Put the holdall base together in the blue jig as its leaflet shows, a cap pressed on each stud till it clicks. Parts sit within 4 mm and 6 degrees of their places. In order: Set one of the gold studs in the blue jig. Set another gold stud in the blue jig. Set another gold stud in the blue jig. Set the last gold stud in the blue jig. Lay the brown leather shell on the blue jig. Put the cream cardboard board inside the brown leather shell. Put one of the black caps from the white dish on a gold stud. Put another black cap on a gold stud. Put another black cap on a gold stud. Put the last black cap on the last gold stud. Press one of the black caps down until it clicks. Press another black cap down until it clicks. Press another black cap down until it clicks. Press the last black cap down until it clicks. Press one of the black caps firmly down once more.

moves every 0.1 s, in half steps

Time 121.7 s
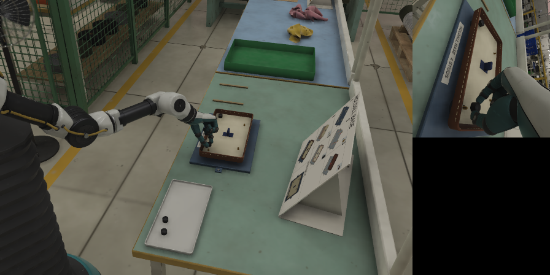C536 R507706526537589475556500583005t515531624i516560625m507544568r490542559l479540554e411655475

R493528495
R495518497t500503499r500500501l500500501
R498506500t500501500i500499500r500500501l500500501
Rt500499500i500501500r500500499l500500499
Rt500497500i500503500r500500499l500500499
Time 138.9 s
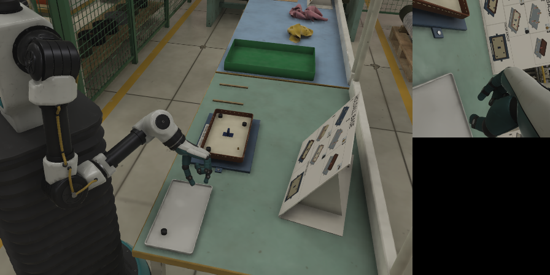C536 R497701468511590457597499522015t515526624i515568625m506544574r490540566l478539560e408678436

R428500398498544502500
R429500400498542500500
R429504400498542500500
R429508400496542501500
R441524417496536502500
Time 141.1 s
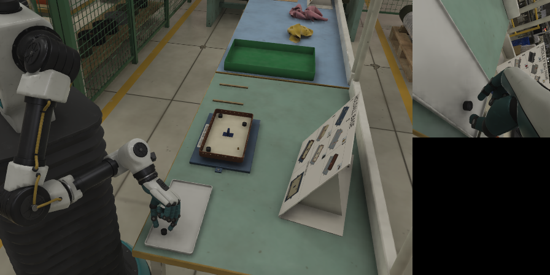C536 R474713436489589456597500476015t515526624i515568625m506544574r490540566l478539560e396664410

R500532502
R500516502502500500500
hold
hold
Rt500505500i500495500
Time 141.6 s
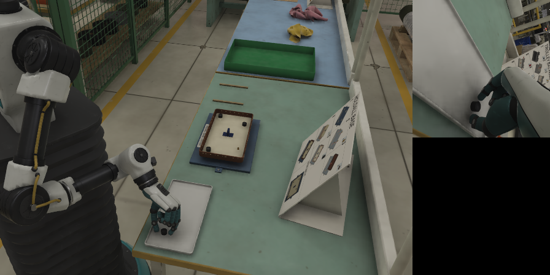C536 R474717436489589457597500476015t515526624i515568625m506544574r490540566l478539560e395664411

hold
Rt500505500i500494500
Rt500504500i500494500
Rt500504500i500494500
Rt501500500i500498500
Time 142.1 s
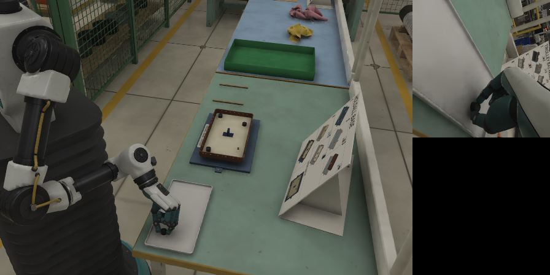C536 R474717436489589457597500476006t515531625i515561626m506544574r490540566l478539560e395664411

Rt501504499i501495498m500500499r500500499l500500499
Rt501507498i501493497m500500497r500500497l501500497
Rt500508498i501493498
Rt500506498i501495499m500500497r500500497
Rt500506499m500500497r500501498l500501498
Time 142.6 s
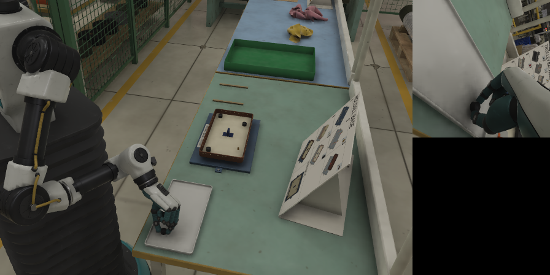C536 R474717436489589457597500476005t515532624i516560626m507544571r490540563l479539557e395664411

Rm500500497r500501498
hold
hold
R501468504
R503436508500496500500
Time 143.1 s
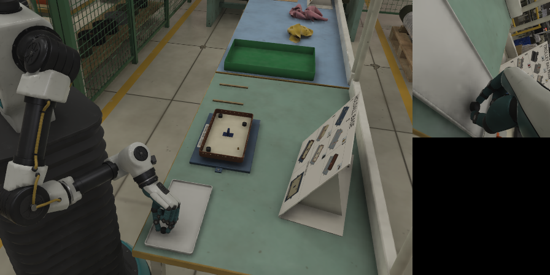C536 R474716436489589457597500476005t515532625i516560626m507544569r490541561l479540555e396664410

R513414526500488500500
R526418547498480500500
R541444569498470500500
R549472582498464500500
R552490590500460500500
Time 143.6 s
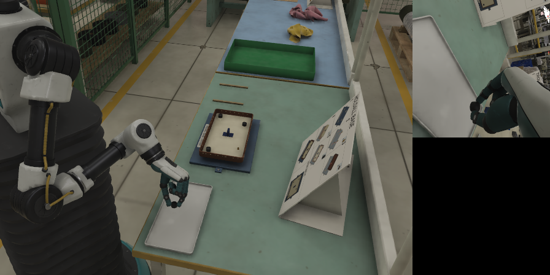C536 R483701449499589455600500497005t515532625i516560626m507544569r490541561l479540555e401669417

R552496590500460500500
R554498588500460500500
R554498588500460500500t501506498i501494498m500500499r500501499l500500499
R554498590502460500500t501507498i501493498
R552498588502460500500t501508498m500500498r500501498l500501498
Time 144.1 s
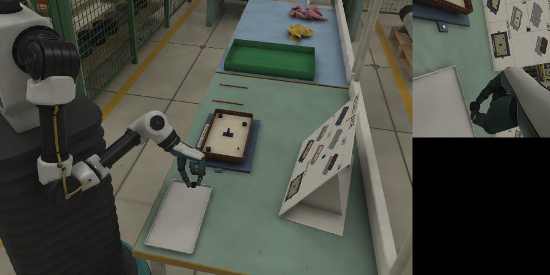C536 R495701468512589456596501527005t515532624i516560626m507544568r490541560l478540555e405678437

R552498588502460500500
R552496588502460498500m500500498r500501498
R552496588502460498500
R553498586500460500500
R551498586500460500500
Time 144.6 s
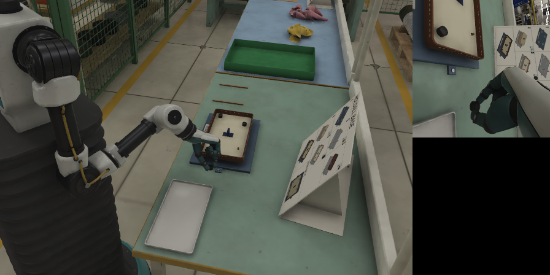C536 R510701491527589463581501559005t515532624i516560626m507544566r490542558l478541553e415681451

R553498586502458500500
R551496586502460500500
R553496584502460500500
R551496586502460500500
R551498584502460498500
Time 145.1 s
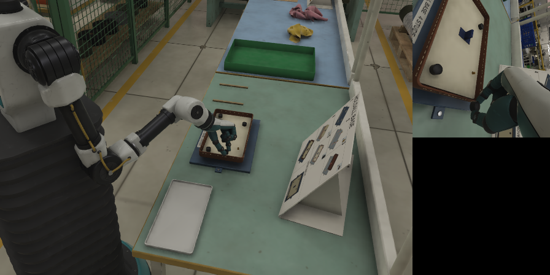C536 R522701510536589473559500581005t515532624i516560626m507544566r490542558l478541553e428680463

R551498584500460498500
R551500580500462500500
R543510567502468500500
R530520549502476500500
R513518525
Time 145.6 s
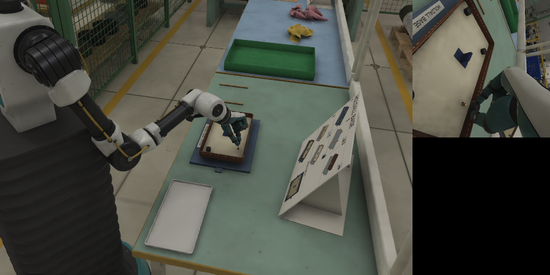C536 R534704528543589485533500594005t515532624i516560626m507544566r490542558l478541553e440675473

hold
R496498501502498500500
hold
hold
R498496500
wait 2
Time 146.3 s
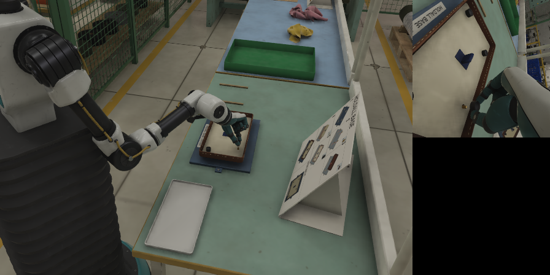C536 R534705529543589486532500595005t515532624i516560626m507544566r490542558l478541553e441675473

R496494499
hold
hold
hold
R500512500
R500526498
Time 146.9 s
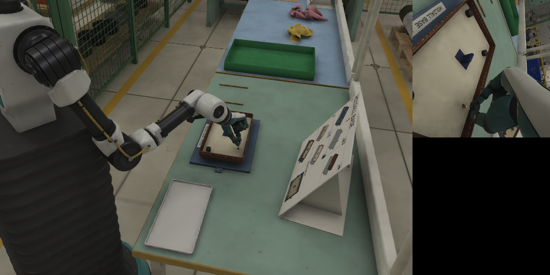C536 R534705528543589486532500595005t515532624i516560626m507544566r490542558l478541553e441675473

R500530498t502507498
R498522498500500498500t501505499i500494499
R498510500t500502500i500498500
Rt499499500i500501500
Rt499497500i500503500
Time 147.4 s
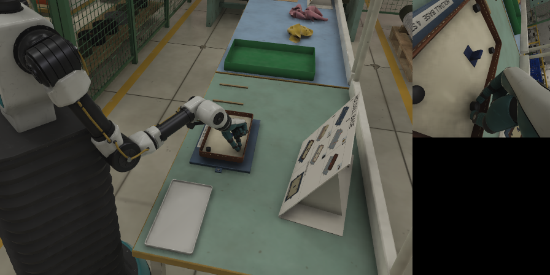C536 R534710528543589486532500595006t515531625i515561626m507544566r490542558l478541553e440675472

Rt500495499i500505499
Rt500496500
Rt500498500m500500502r500500502l500500502
Rm500498504r500500503l501498503
Rm500498504r500498506l500499503
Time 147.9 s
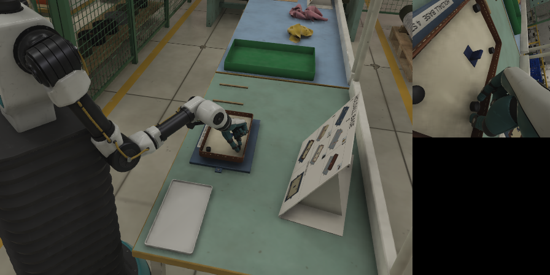C536 R534710528543589486532500595013t515527625i516566625m507544567r490542560l478541555e440675472

Rm500498504
Rm500500502l500500502
Rm500500502r500500502
Ri499499500m500501502l500500502
hold
R496478502i500499500
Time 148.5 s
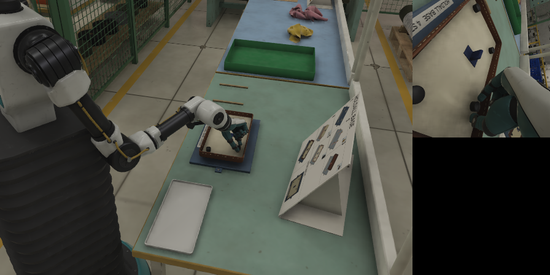C536 R534710528543589486532500595012t515527625i515566625m507542572r490541566l478540558e440675472

R497446504502498502500m499501502
R494426519511494505500l501499501
R490428536521488509500
R486446546526484513500
R487460544524484513500
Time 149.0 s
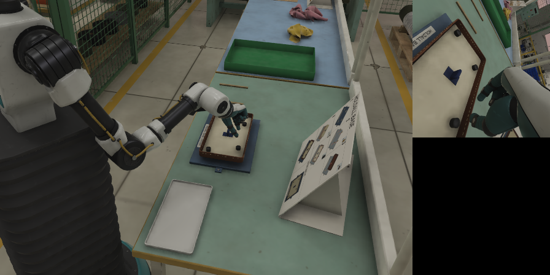C536 R532697535538592501525489596012t515527625i515566626m506543574r490541566l479539560e444674472

R490474534517488510500
R494486517511494505500
hold
hold
hold
hold
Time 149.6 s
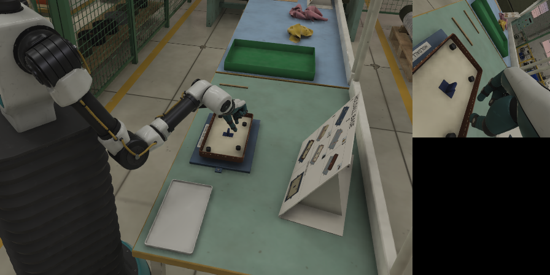C536 R531695539535593508521483596012t515527625i515566626m506543574r490541566l479539560e446673472

hold
R496498499
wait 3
Rt500501500i499500500
Rt515506500i499511501m500500505r500499501
Rt538523492i499536497m499511532r500498515l500499504
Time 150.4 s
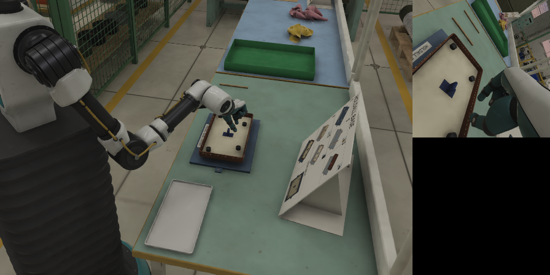C536 R531695538535593508521483596012t518529625i515568626m506543575r490540566l479539560e446673472

Rt549542477i507562484m497554551r496523547l496507529
Rt536555462i508559476m497598530r492575548l487541544
Rt504557455i509538478m500598495r492604513l477575525
Rt492537470i507518484l483575497
Rt494516485i504505495m501511492r500529486l494541487
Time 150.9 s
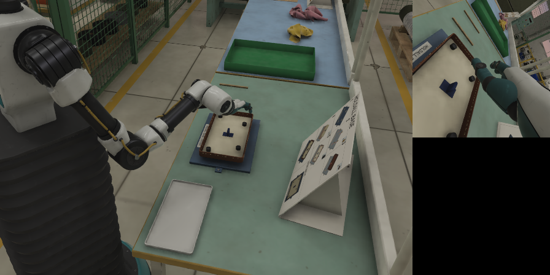C536 R531695539535593508521484596030t562598578i524639602m504648608r482635606l459606598e446673472

Rt499500500i499490509m500492506r501503498l500512492
R498498500t498485510i491460526m499456520r501478514l501496503
Rt487471514i491429526m500414501r504429510l506466514
Rt475460508i495422513m502409465r507407476l515430498
Rt466457496i499449501m503441454r506428451l517431470
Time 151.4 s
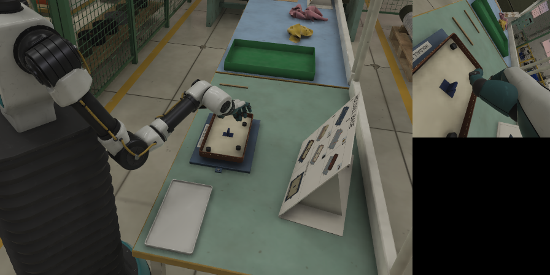C536 R531695539535593508522484596000t547575589i516574629m504562612r486568613l469581604e446673472

Rt475470492i501477497r504471454l508457459
Rt487485494i500494499m501497490r501496479l505488473
Rt495496497i500497499m500499494r500500493l504499492
R497496504500498502500t497497499i500495499m500500495l502500495
R491500527506496503500t498498499m500500496
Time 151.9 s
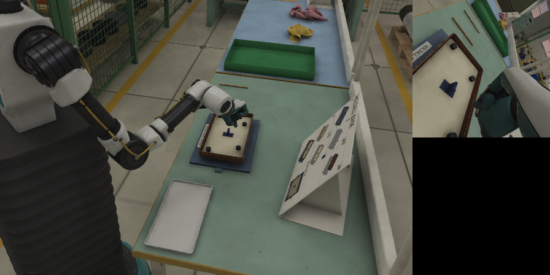C536 R531695539535593508521484596000t523546581i517551625m506543577r490540567l477538564e446673472

R485506554513492506500i500497499
R476512582519486510500i500499500
R474514594524484511500
R471516601526484513500
R471516603528484513500
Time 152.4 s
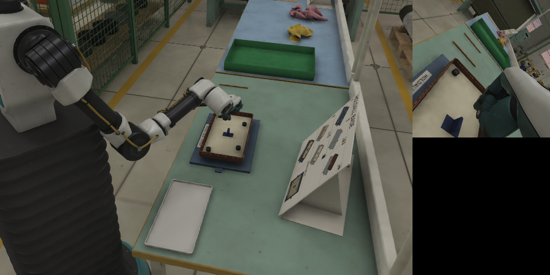C536 R527698555527593523514472595000t521545580i517548625m506543575r490540566l478538560e447670481

R473518602528484513500
R472522598526484513500
R478526579522486511500
R483528557515490506500
R491520527508496503500
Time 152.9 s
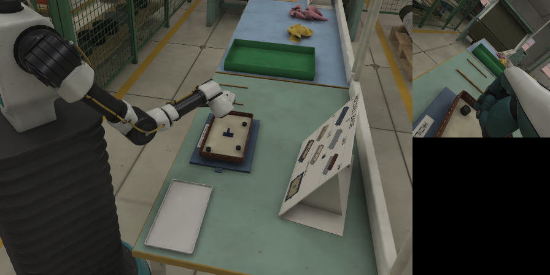C536 R521705579512589545506454589000t521544580i517548625m506543575r490540566l478538560e451664491

hold
hold
hold
hold
R498506498
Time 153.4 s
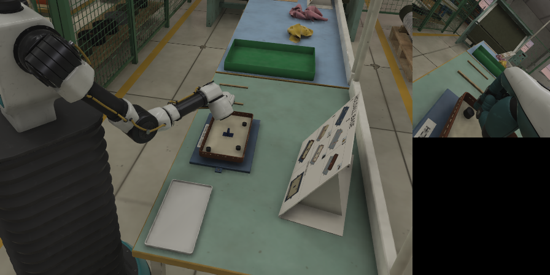C536 R521706580512588546506453588000t521544580i517548625m506543575r490540566l478538560e451663492

R498514496
R497518494
R497516494
R497514494
R495520495
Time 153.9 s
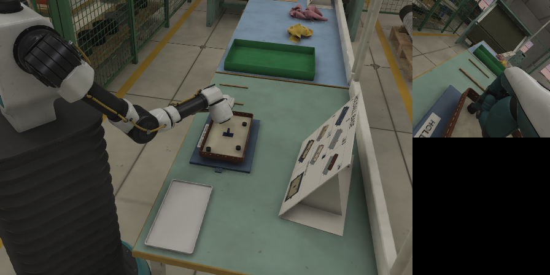C536 R521709580512588547506452588000t521544580i517549625m506543575r490540566l478538560e452663491

R497526492
R497530492
R497530492i501496499
Ri501494498
hold
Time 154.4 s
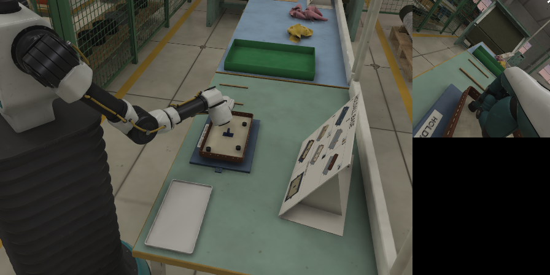C536 R521710579513587548506451587000t521544580i517553626m506543575r490540566l478538560e452663490

hold
R498532498i501493498
R498534498
Ri501491497
Ri502489497
Ri502489496
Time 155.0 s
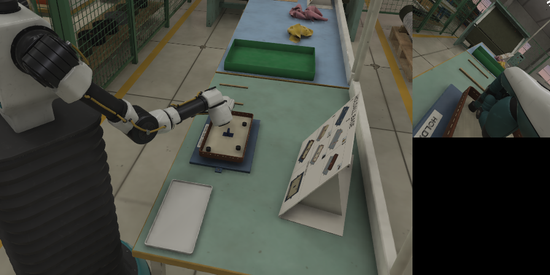C536 R521710579513586549506450587000t521544580i516553626m506543575r490540566l478538560e453663491

Ri502488496
Ri502488496
R495532495i502489496
R495518493
R495500493
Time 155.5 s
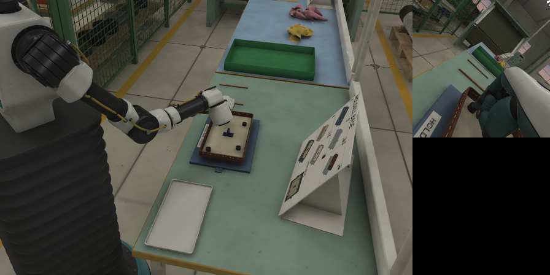C536 R521709579513587548506451587000t521544580i517550625m506543575r490540566l478538560e453663491

R501486492494502501500
R511476491496506501500i502488495
R536464479498518500500
R562460464500528500500i500501500
R581472453500536500500i499505502
